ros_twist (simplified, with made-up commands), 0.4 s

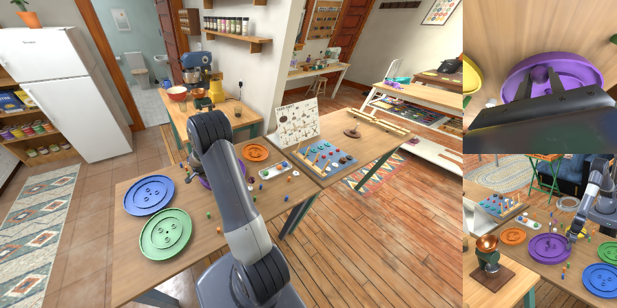R 547 -46 50, 11 -22 -97, 88 47 -1, 34. Base. Head -30 42. Camera 14 112 749, 64 -37 -67, -49 -87 0

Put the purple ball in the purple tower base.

twist: {linear: {x: 0.001, y: -0.001, z: -0.014}, angular: {x: 0.00, y: 0.00, z: 0.00}}
gripper: {position: 0.030}
cmd_vel: {linear: {x: 0.000, y: 0.000}, angular: {z: 0.000}}
head: {pan: 0.00, tilt: 0.00}
